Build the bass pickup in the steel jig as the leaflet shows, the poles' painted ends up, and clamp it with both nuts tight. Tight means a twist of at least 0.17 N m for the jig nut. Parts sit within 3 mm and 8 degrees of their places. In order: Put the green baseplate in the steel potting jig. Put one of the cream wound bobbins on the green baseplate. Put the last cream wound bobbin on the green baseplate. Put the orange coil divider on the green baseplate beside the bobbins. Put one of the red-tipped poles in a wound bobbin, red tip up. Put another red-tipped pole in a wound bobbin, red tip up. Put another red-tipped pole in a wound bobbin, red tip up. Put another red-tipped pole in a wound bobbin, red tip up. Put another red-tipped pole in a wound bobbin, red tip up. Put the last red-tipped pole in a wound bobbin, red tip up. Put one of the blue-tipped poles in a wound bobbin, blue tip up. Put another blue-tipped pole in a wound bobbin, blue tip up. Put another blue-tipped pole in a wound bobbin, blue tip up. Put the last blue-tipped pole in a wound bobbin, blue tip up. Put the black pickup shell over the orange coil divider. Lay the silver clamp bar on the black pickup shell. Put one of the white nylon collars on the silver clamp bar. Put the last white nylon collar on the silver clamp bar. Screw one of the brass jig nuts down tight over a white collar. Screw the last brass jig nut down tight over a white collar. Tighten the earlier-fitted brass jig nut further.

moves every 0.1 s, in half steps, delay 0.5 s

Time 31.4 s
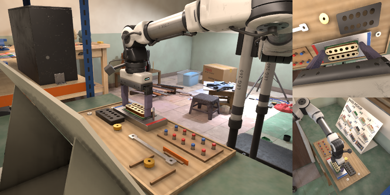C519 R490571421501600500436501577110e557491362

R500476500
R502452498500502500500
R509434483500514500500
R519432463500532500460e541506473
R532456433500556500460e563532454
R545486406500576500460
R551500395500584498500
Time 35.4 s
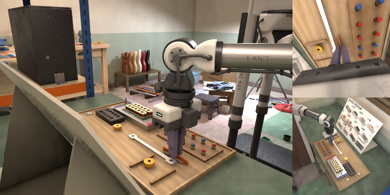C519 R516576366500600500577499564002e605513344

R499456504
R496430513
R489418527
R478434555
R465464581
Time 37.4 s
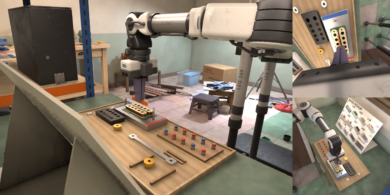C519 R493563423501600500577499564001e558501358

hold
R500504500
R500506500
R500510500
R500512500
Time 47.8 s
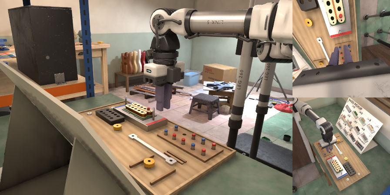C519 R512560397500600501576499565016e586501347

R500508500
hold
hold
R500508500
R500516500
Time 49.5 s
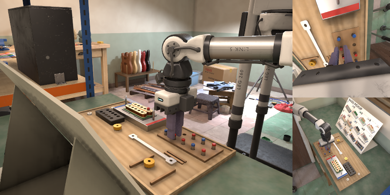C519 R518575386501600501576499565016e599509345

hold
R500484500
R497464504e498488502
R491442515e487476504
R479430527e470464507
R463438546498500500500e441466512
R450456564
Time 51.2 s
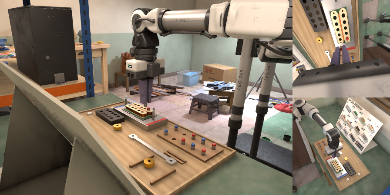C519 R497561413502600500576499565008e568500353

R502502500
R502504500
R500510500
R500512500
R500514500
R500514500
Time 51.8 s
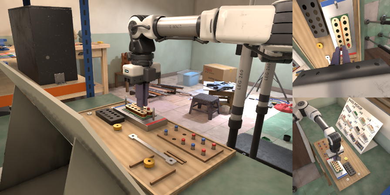C519 R495564415501600500576499565008e564502355

R500514500
R500512500
R500508500
hold
hold
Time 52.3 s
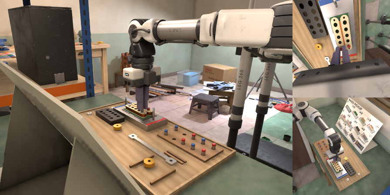C519 R496567415501600500576499565008e564503355

R500502500500500500514
R500502500500500500508
hold
hold
hold
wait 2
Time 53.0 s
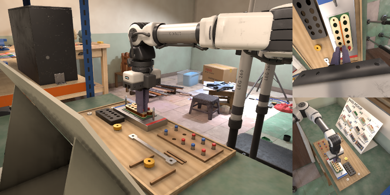C519 R496569415501600500576499565008e564504355

hold
R500480498
R505460493
R526456468
R549466440
R563480420
R568494414
R570500415
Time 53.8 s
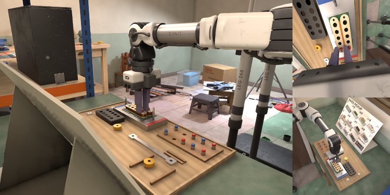C519 R496568414501600500576499565016e564503355

R567504416e607518478
R563520422
R553538430
R532548457
R513546482
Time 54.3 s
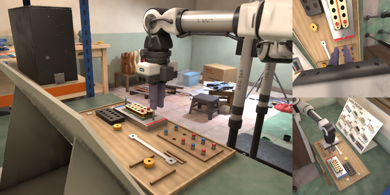C519 R508560399500600500576500565016e584500348

R503528496
R500510498500500500500
hold
hold
R500508500
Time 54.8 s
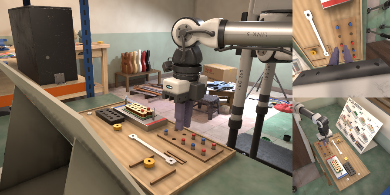C519 R522567380500600501576499565016e607506345

R500516500
R500518500
R500516500
R500510500
R500506500
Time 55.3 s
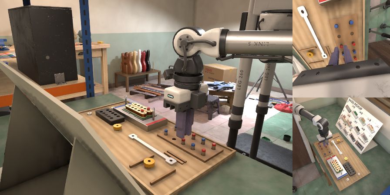C519 R523571380500600501576499565016e607508345

hold
hold
R500500500500500500484
hold
hold
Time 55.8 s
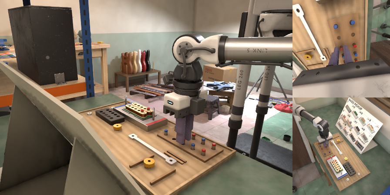C519 R523574380500600501576499565016e607510345

hold
hold
hold
R500482502
R497462504
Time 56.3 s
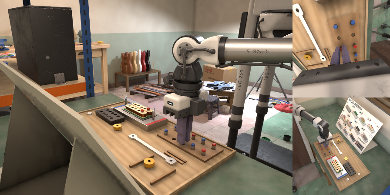C519 R523575380500600501576499565008e607510345

R491440517
R482428533
R468438555
R457460574
R449480584
R446492586
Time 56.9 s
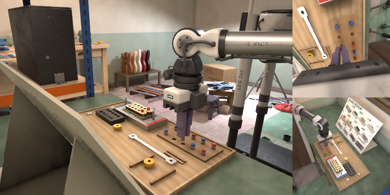C519 R522569380500600501576499565008e607508345

R446500586
R448504586
R449510584e407506532
R452518579
R466528555
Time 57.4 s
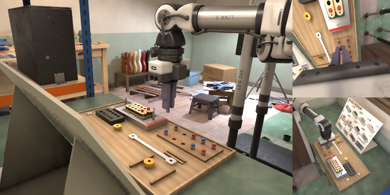C519 R512557398501600500576499565008e591499347

R483530529
R494520511
hold
hold
hold
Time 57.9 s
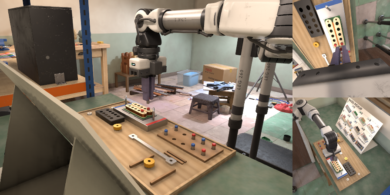C519 R499561419501600500576499565008e566499355

R500502500
R500504500
R500510500
R500512500
R500514500
R500514500
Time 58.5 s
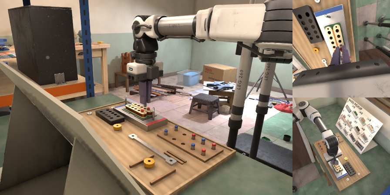C519 R498564422501600500576499565008e561501357

R500514500
R500512498
hold
R500502500
hold
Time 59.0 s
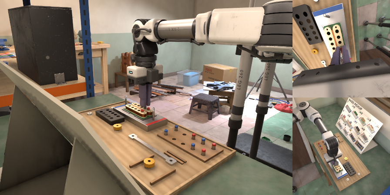C519 R498567422501600500576499565008e561502356

hold
R500500500500500500514
R500500500500500500508
hold
hold
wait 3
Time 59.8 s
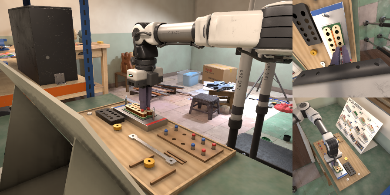C519 R498569422501600500576499565008e561503356

hold
R503480496
R510462490
R535462463
R560472437
R575486422
R577496418
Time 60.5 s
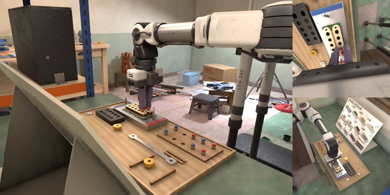C519 R498569422501600500576499565016e561503356

R577500418
R577502420
R574516424
R567532431
R543542453
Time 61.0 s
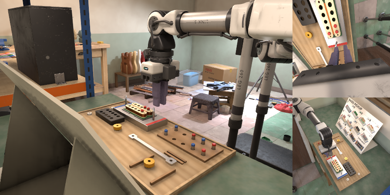C519 R511561408500600500576500565016e577499350

R520544477
R505530493
hold
hold
hold
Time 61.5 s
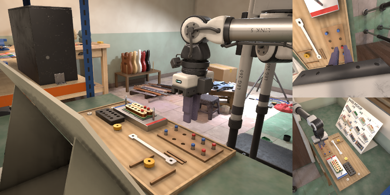C519 R529565388500600501576500565016e608503345

R500508500
R500514498
R500518500
R500516500
R500510500
R500506498
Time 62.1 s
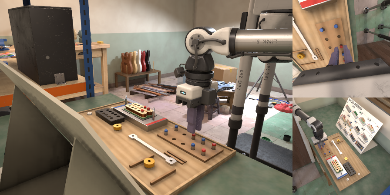C519 R531570387500600501576499565016e612506345

hold
hold
R500500500500500500484
hold
hold
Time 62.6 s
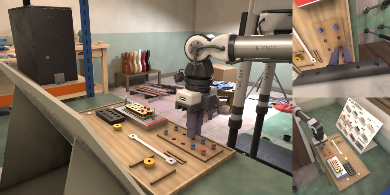C519 R531574387500600501576499565016e612508345

hold
hold
hold
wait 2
R500482502e500500500
R497462504
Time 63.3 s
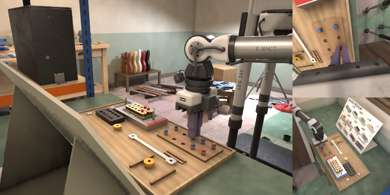C519 R531574386500600501576499565008e612508345

R485440514
R469428525
R450438542
R434460553
R424482562
R421494565
R421500565
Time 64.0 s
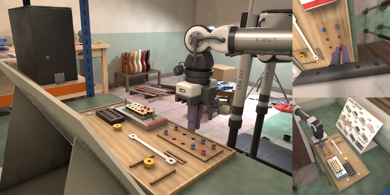C519 R530567388500600501576500565008e611505345

R422502563
R422510561
R429518557
R450528540
R472530521
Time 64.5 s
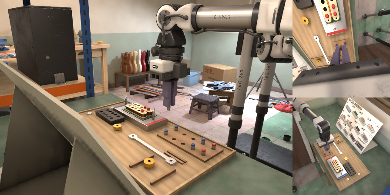C519 R513558402501600500576499565008e586498348

R488520508
hold
hold
hold
R500504498
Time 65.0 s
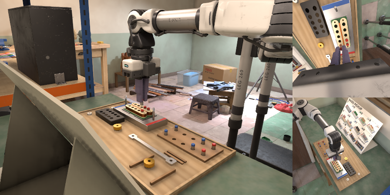C519 R494561417501600500576499565008e563499356

R500506500
R500510500
R502512500
R502514500
R500512500
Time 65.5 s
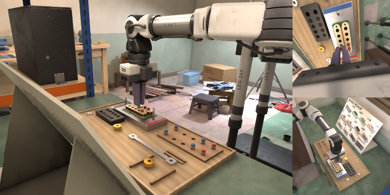C519 R493564418501600500576499565008e561500357

R498512500
R500512498
R500508500
hold
R500502500
